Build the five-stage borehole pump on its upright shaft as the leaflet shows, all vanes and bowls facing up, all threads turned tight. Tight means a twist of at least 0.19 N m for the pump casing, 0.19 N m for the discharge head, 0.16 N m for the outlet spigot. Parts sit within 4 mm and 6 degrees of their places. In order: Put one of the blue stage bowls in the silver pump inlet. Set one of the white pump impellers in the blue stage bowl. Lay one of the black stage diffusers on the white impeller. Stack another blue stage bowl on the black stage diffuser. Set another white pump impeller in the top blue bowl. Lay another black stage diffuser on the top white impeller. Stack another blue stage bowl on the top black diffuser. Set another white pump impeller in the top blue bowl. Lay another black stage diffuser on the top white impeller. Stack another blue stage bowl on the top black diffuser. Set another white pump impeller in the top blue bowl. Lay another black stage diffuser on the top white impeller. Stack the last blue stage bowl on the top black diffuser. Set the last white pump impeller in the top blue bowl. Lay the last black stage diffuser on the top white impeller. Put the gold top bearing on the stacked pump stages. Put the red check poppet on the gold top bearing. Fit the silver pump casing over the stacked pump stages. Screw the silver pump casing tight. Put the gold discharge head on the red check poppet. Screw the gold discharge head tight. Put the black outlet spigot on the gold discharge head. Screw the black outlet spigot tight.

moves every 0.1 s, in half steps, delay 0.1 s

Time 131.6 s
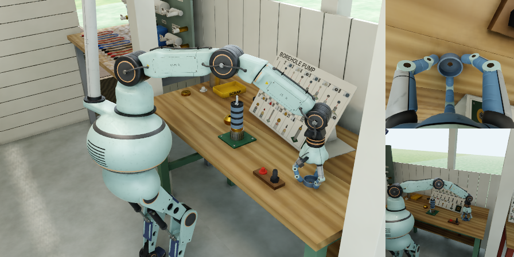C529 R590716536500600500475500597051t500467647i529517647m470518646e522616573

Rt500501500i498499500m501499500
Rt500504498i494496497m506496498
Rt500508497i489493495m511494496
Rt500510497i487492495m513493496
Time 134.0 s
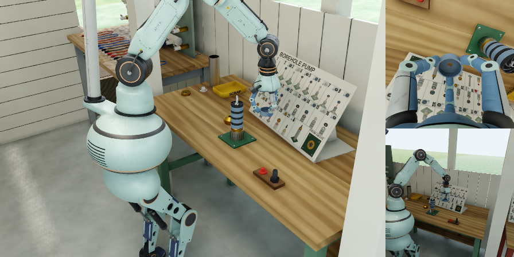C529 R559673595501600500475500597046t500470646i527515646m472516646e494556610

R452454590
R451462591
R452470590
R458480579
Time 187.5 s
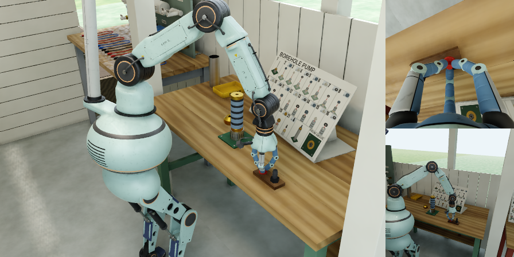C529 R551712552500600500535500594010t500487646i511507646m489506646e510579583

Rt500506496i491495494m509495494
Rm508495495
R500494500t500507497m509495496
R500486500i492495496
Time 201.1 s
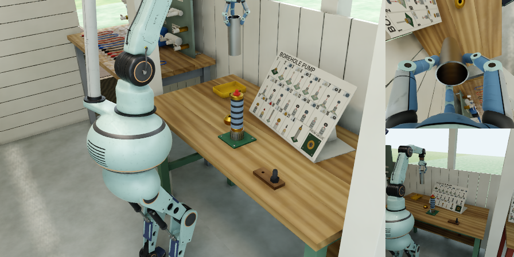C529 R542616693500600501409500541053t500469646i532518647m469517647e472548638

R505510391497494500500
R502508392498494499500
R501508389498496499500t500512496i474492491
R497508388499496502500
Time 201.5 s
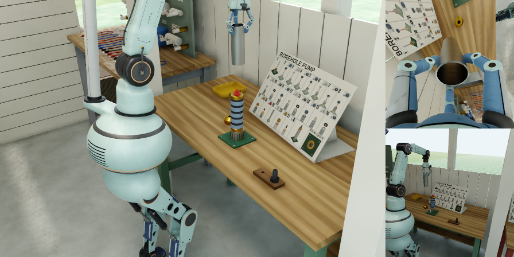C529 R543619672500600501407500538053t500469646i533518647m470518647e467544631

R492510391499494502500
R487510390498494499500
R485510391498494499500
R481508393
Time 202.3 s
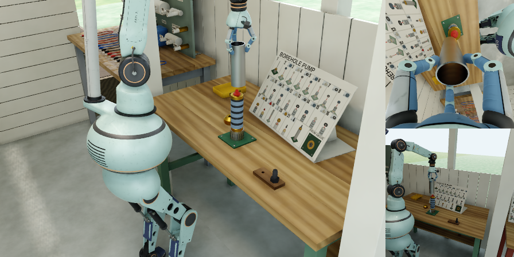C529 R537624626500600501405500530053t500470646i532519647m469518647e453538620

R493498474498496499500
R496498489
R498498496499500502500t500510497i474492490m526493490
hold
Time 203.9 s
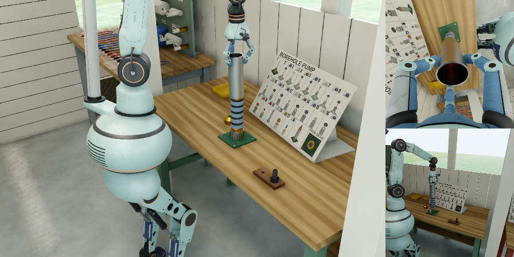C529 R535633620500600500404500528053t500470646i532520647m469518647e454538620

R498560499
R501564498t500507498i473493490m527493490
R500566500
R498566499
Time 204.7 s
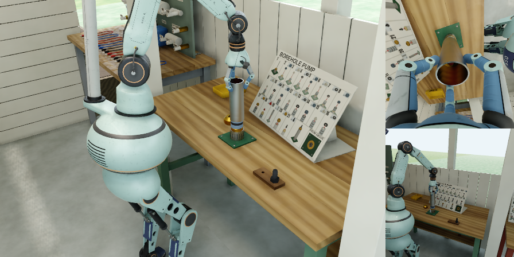C529 R535660619500600500404500528053t500469646i532519647m470518647e468542621

R497534500
R497518500
R497508500
Ri470491488m528493489
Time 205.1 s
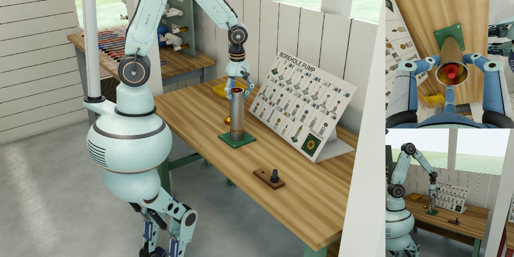C529 R535669619500600500404500528053t500469646i532519647m470518647e474545621

Ri474494490m526494490
hold
Ri474494491
R496500502500508500500
R496500502500544500500t500507498i477494493m523495492
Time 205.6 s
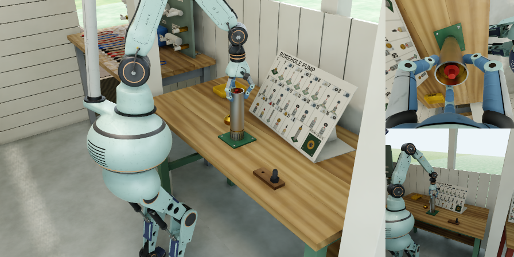C529 R535669619500600500404500529053t500468647i531519646m470517646e474545621

R497500500502582501500t500506498i478495493m522495493
R497500500502600501500i479496494m521496493
R496500502500606503500m520496494
R498500503499604502500t500506498i480496494m519496494
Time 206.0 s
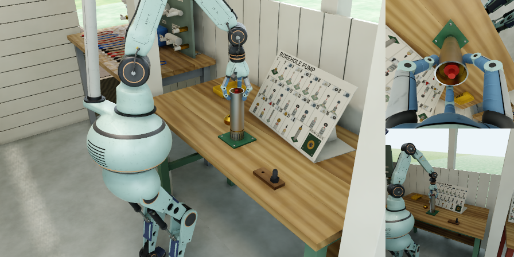C529 R535669619500600500445500583053t500467647i532518646m470517646e474545621

R498500503500604500500
R498500503502604501500
R499500504502606501500i481497495
R499500504500606500500t500506499m518497495
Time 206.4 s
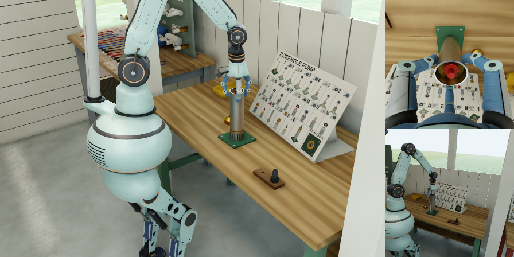C529 R535669619500600500509500600053t500467646i532518646m470517646e474545621

R500500503500606500500
R502500504502606501500
R502500504502606501500
R502500504500606500500
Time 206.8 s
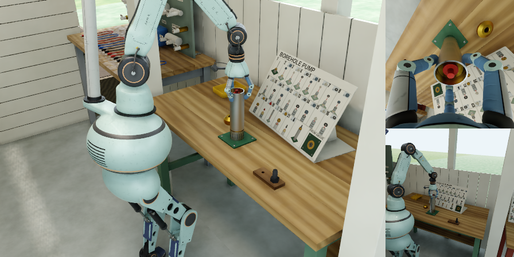C529 R534669619500600500577500564054t500466647i532517646m470516646e474545621

R502500504500604500500
R503500502500604500500
R505500504500606500500
R506500502501606498500
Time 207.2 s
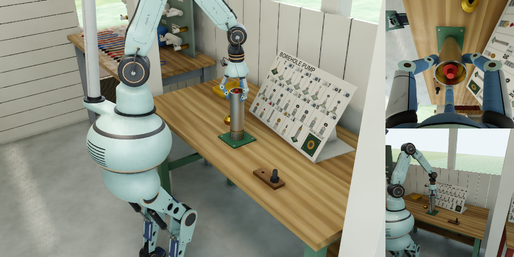C529 R534669619500600499600500493054t500466647i532517646m469516646e474545621

R504498501501606498500
R504498501500606500500
R504500501500606500500
R506500499501606498500
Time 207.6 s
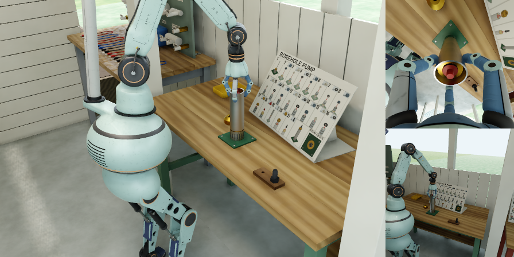C529 R534670620499600500558500419054t500466647i531517646m469516646e474545621

R504498498501606498500
R504498498500606500500
R504500498500606500500
R504498498500606500500
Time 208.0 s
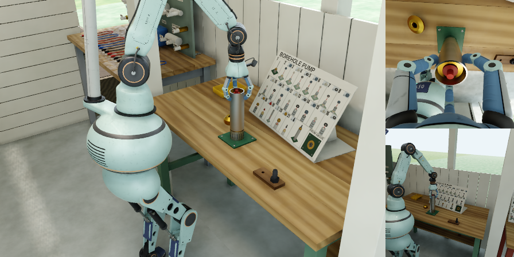C529 R535670620500600500494500400054t500466647i531518646m469516647e474545621

R502498497500606500500
R502500497500606500500
R500498497500606500500
R500498497499604502500
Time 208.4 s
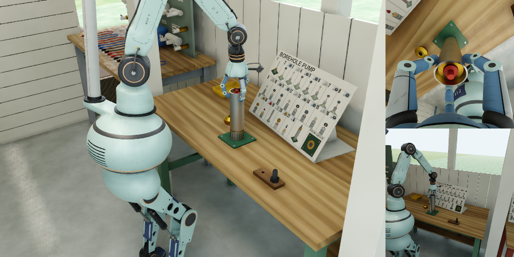C529 R535669620500600501419501441054t500467647i531518646m469517647e474545621

R500498497499598502500t500506498
R498498499500562500500
R498498499500526500500
hold
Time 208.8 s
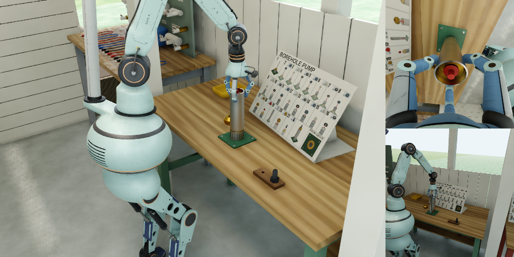C529 R535670620500600500401500483054t500467647i531518646m469517647e474545621

hold
R498500499500498500500t500505499i487496497m513496497
R497500500500494500500t500501500i495499499m505499499
R497500500500494500500t500499500i501500500m499501500
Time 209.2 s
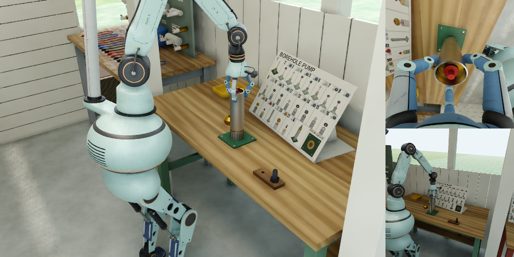C529 R535670620500600500401500483054t500467647i531518646m469516647e474545621

R497500500500488500500t500497500i503502500m498503500
R499500502500452500500t500495500i504503500m496504500
R500500500500412500500t500493500i505504500m495504500
R500500500500394500500i502501500m497502500
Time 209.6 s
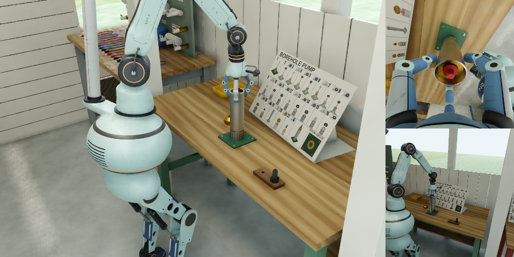C529 R535670620500600500409500458062t500462647i535520646m466519647e474545621

R500500500500390500500t500497500m499501500
R500500500500390500500
R500500500500390500500
R500500500500390500500
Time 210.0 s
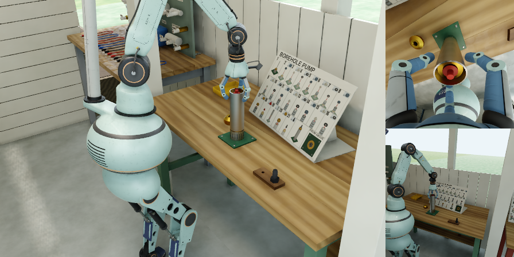C529 R535670620500600500469500405068t500458647i536521646m464520647e474545621

R500500500501390498500t500501500
R500500500501390498500
R500500500500388500500
R500500500500390500500
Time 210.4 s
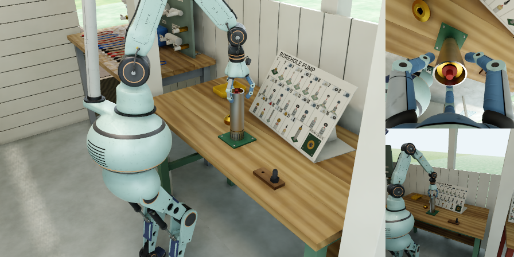C529 R535670620500600500549500413067t500459647i536521647m464520647e474545621

R500500500500392500500
R500500500500392500500
R500500500501390498500
R500500500501388498500
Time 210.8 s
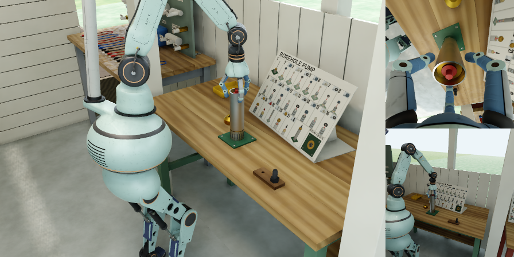C529 R535670620500600500597500475067t500459647i536521647m464520647e474545621

R500500500498390499500
R500500500498390499500
R500500500500388500500
R500500500500388500500
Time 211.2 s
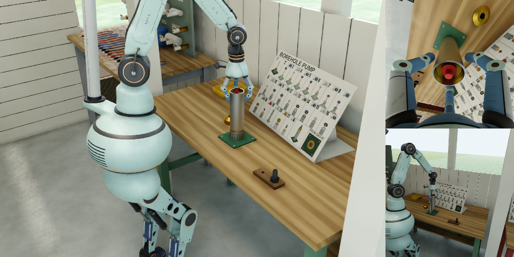C529 R535670620500600500584500554067t500459647i536521647m464520647e474545621

R500500500500390500500
R500500500500390500500
R500500500500390500500
R500500500498390499500
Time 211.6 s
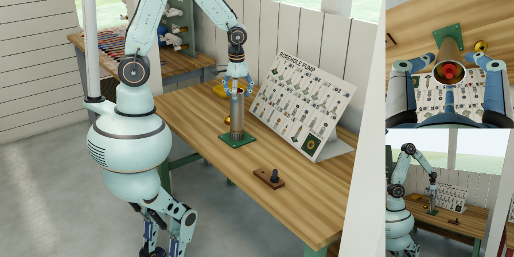C529 R535670620500600500516500599067t500459647i536521647m464520647e474545621

R500500500500392497500
R500500500500390500500
R500500500500390500500
R502500501500390500500
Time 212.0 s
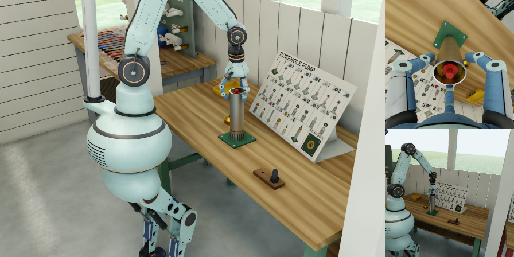C529 R535670620500600500439500579067t500459647i536521647m464520647e474545621

R500500500500398500500
R500500500500434500500
R500500500501478498500
hold
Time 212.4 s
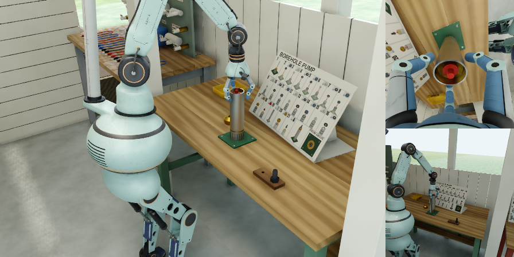C529 R535670620500600500405500532067t500459647i536521647m464520647e474545621

hold
R500500500500502500500t500506500i496498500m505498500
R500500500500504500500
R500500500500506500500t500506500i496498500m505498500
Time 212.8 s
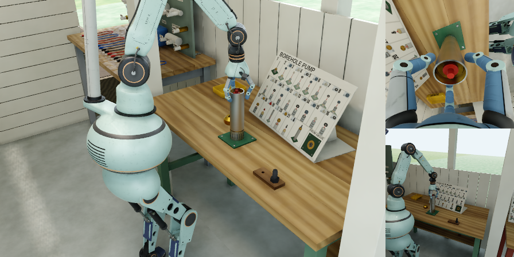C529 R535670620500600501405500532063t500462647i535520647m466520647e474545621

R500500500500506500500t500506500i496498500m505497500
R500500500499506502500t500501500i499500500m505497500
R500500500499512502500t500500499i501500500m505497500
R500502500500548500500t500505498i496498499m504498499
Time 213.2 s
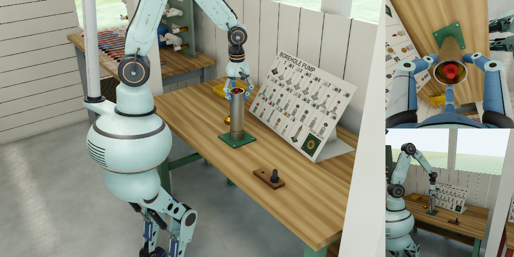C529 R535670620500600500407500537057t500464647i533519647m470518647e474545621

R498502499500588500500t500511497i490494497m508495497
R498500499500606500500t500515496i484491495m512491495
R498500499500612500500m513491495
R497500500500610500500
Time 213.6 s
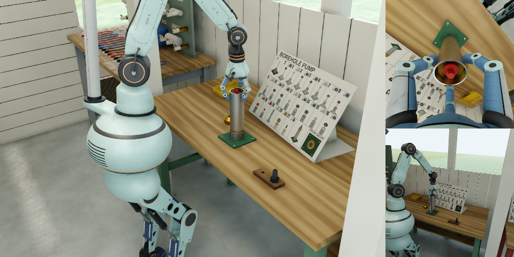C529 R535670619500600500457500590054t500465647i531519646m471517647e474545621

R499500502502608501500i487491496
R499500502502610501500
R499500502500610503500
R499500502500612503500
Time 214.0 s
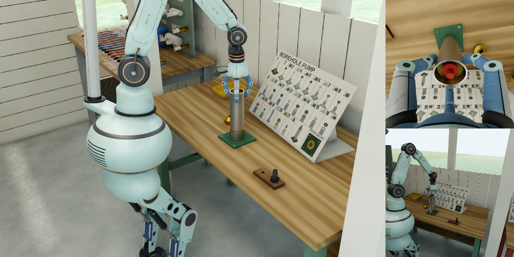C529 R535670619500600500536500593054t500465647i531519646m471516647e474545621

R499500502500610500500
R498500503500610500500
R499500504502610501500i488490496
R500500503502610501500
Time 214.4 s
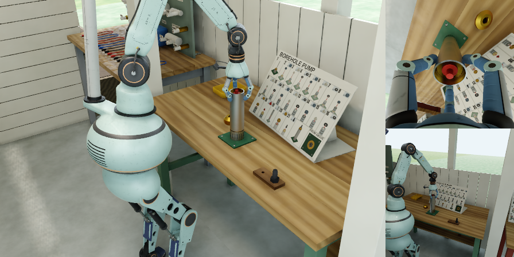C529 R535670619500600500589500546054t500465647i530519646m470516647e474545621

R500500503500610500500
R499500504500610500500
R502500504500610500500
R502500504500610500500i490489496m515492495
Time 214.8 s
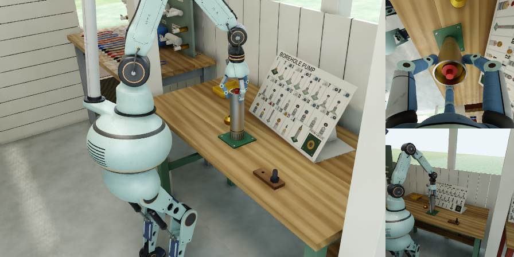C529 R534670619500600500594500466054t500465647i530519646m470517647e474545621

R502500504501610498500
R502500504501610498500
R503500502500610500500
R503500502500608500500
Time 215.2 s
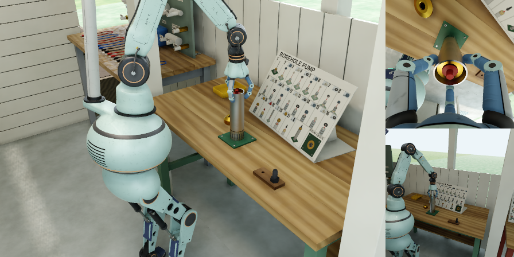C529 R534670619500600500540500408054t500466647i531519646m471518647e474545621

R503500502500612500500m513490495
R504500501500610500500
R504500501500608500500
R504500501500610500500
